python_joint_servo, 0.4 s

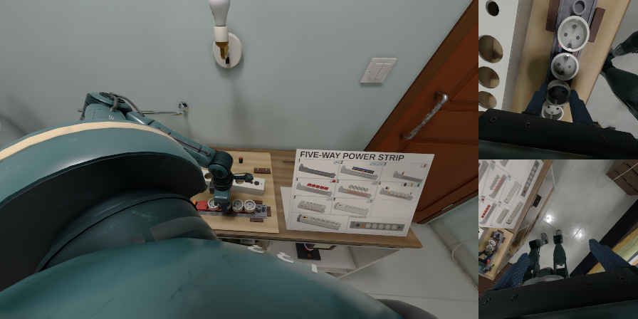R joints 134 48 -104 111 -57 98 -118, 368 -196 437, 0 0 -100, 0 -100 0, 110. L joints 45 83 -84 131 58 -65 8, 259 326 63, 0 0 -100, -72 -69 0, 41. Torso joints 450. Base. Head 47 45. Camera 85 60 601, 48 52 -70, 73 -68 0
right.servo_j([2.335, 0.845, -1.817, 1.944, -0.987, 1.707, -2.065])
right.gripper.move(0.110)
left.servo_j([0.780, 1.454, -1.468, 2.291, 1.015, -1.139, 0.148])
left.gripper.move(0.041)
torso.move(0.450)
base.move(0.000, 0.000, 0.000)
head.move(0.824, 0.778)

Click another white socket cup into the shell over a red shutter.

left.servo_j([0.771, 1.441, -1.473, 2.277, 1.002, -1.130, 0.152])
left.gripper.move(0.031)
